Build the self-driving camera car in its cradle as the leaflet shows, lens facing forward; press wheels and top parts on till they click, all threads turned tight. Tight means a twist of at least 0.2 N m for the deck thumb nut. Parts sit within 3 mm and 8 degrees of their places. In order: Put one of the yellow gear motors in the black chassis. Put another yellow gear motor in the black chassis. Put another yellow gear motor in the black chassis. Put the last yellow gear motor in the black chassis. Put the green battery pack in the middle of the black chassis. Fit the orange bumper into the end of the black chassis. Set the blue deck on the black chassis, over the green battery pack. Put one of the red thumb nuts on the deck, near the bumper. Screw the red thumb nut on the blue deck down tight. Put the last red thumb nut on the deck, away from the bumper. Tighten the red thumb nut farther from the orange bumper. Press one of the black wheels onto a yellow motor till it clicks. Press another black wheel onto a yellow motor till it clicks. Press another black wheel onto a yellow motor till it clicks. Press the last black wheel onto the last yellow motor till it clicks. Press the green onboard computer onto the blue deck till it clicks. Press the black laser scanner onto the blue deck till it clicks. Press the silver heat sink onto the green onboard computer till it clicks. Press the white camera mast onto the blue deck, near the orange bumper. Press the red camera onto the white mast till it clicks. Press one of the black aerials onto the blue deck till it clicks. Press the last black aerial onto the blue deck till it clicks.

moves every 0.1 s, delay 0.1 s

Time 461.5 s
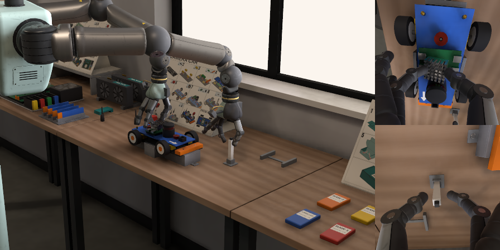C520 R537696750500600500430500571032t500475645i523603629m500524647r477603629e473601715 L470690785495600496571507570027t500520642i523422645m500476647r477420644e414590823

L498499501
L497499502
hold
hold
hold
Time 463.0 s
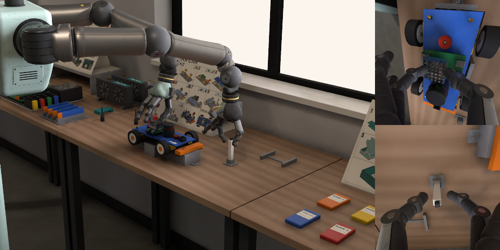C520 R537697750500600500430500571032t500475645i523603629m500524647r477603629e473601715 L469691786479595479567530568027t500520642i523422645m500476647r477422644e416595819

hold
L498502501
L498505501500501500500
L498506501
L498505501
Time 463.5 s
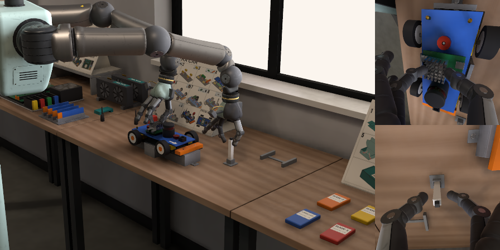C520 R537697750500600500430500571032t500475645i523603629m500524647r477603629e473601715 L469692786478595480568530567027t500520642i523422645m500476647r477422644e416595818

L497503501
hold
hold
L497497500
L497493500
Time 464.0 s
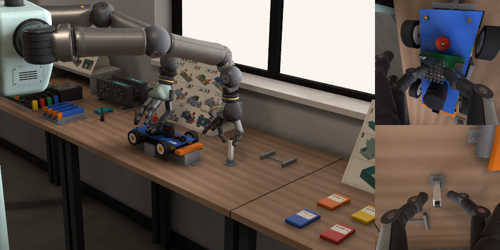C520 R537697749500600500430500571032t500475645i523603629m500524647r477603629e473601715 L469693786479596480568530567026t500518641i523422645m500475648r477422644e416596818

hold
L498496500
hold
hold
L498502501498500503500
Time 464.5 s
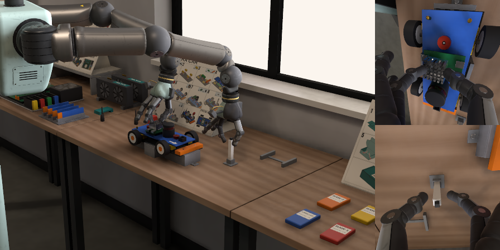C520 R537696750500600500430500571032t500475645i523603629m500524647r477603629e473601715 L469691786478596480568530567026t500518641i523422645m500475648r477422644e416595818

L499504501497500504500e505504481
L499504500498500503500
L498506500t500476489m500550468r500501501
L498506500
hold
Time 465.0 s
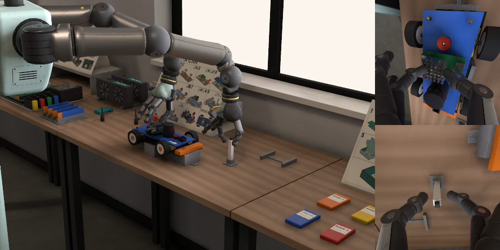C520 R537696749500600500430500571032t500475645i523603629m500524647r477603629e473601715 L469692786474594476566535566026t500518641i523422645m500474648r477422645e417596813

hold
L498501500
L498497500
L498497500
hold
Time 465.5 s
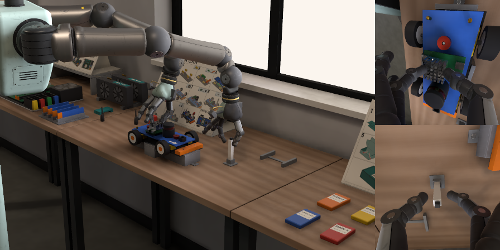C520 R537697750500600500430500571032t500475645i523603629m500524647r477603629e473601715 L470692786473594477566535566026t500518642i523422645m500475648r477423645e417596813

hold
hold
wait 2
L497499500
hold
hold
